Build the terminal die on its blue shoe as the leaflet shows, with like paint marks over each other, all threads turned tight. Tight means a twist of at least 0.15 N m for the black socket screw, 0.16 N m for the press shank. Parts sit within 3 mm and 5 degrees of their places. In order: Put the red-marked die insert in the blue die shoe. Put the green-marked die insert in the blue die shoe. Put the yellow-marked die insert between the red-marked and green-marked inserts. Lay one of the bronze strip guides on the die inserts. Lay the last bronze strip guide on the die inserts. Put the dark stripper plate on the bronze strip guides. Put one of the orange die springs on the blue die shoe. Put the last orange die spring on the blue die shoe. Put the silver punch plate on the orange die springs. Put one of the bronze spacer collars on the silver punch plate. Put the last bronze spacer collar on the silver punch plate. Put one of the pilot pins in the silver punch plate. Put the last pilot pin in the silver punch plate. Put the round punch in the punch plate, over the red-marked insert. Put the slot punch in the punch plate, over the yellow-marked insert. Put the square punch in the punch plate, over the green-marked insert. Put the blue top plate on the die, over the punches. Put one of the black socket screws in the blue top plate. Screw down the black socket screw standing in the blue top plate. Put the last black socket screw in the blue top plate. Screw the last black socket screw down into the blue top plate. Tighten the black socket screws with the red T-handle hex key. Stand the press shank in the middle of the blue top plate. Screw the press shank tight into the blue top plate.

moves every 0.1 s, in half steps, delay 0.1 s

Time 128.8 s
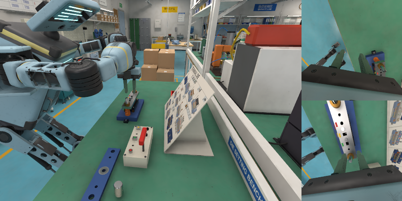C525 R471577439500600501599500488032e446536370 L447574519500600500580500440045e404527583

R513496394e460498420
R513504394e456498424
R512510396
R510516397
R509520395
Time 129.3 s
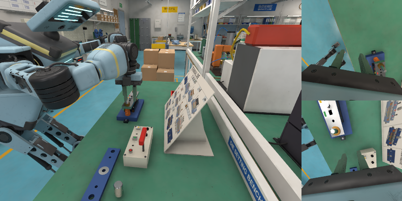C525 R474577410500600501599500488032e434536349 L447574519500600500580500440045e404527583

R509522395
R510526397
R510528397
R512530398
R512532400e452500465
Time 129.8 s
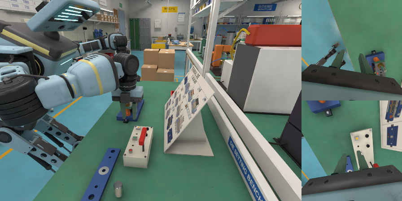C525 R476584382499600501599501488032e420540333 L447574519500600500580500440045e404527583

R512532404
R511528414
R509528433
R509522449
R507518465
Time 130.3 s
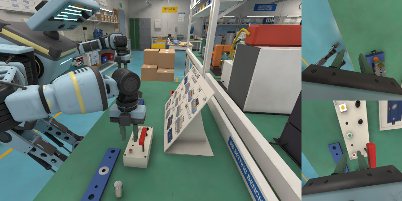C525 R479593359499600501599501489032e410541326 L447574519500600500580500440045e404527583

R504514483
R501508494
hold
hold
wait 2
R500508500498500498500
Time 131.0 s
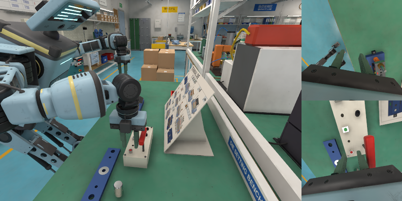C525 R480594356499600501599501488032e409541326 L447574519500600500580500440045e404527583

R498518500
R498526500
R500526500
R500522500
R500514500
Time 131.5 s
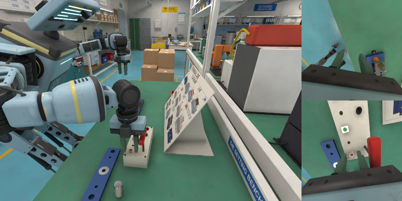C525 R480600356500600500599500488032e409543326 L448574519500600500580500440045e404527583

hold
hold
R500500500500500500468
hold
hold
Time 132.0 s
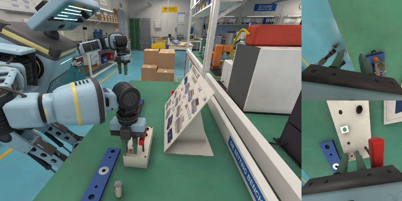C525 R480601356500600500599500488014e409543326 L447574519500600500580500440045e404527583

hold
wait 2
R500488500
R500476500
R500466500502500500500
R500460500
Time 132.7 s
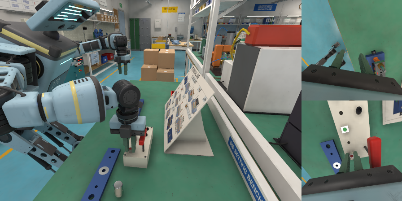C525 R480598356500600500599500488013e409542326 L448574519500600500580500440045e404527583

R500456500
R498456504
R496460522
R494464545
R493468571e526490515
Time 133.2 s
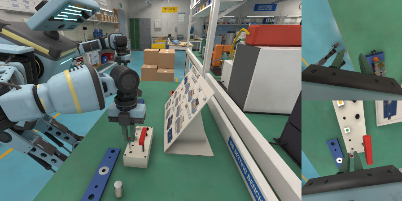C525 R479586359500600500599500488013e411540327 L447574519500600500580500440045e404527583

R493472591e534490523
R492478599e543492530
R491480605
R490484603
R493482605
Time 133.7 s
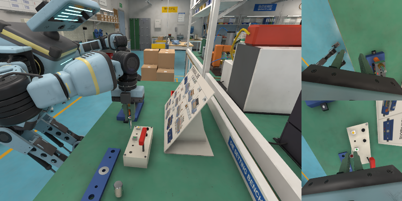C525 R477580382500600500599500488013e419538333 L447575519500600500580500440045e404527583

R495486605
R497486605
R497486605e553486565
R497486605
R499486605
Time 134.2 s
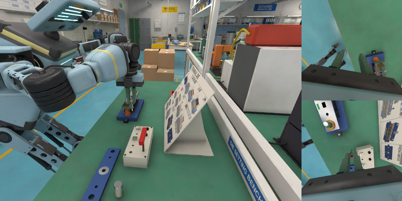C525 R476576410500600500599500489013e434536348 L448574519500600500580500440045e404527583

R499488605
R499486605
R499488605
R495490605
R490494603
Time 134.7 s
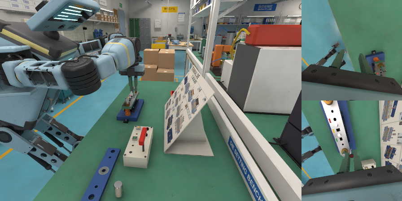C525 R476573439500600500599500488013e446534370 L448574519500600500580500440045e404527583

R483504594e518490581
R480514582 Le500500500
R480524562
R484528542
R490530521500500502500
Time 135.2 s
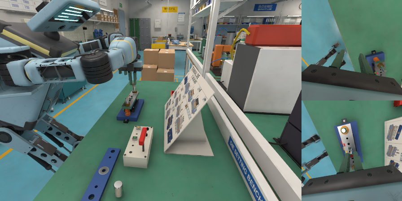C525 R471576464501600500599499488013e450533391 L447574519500600500580500440045e404527583

R495520509
hold
R500502500
hold
hold
R500500500
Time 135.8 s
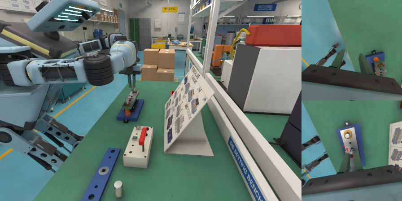C525 R470579465500600500599500488013e450535392 L448574519500600500580500440045e404527583

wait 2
R500502500
R500504498
R500508496
R500510496
R500510498
R500510500
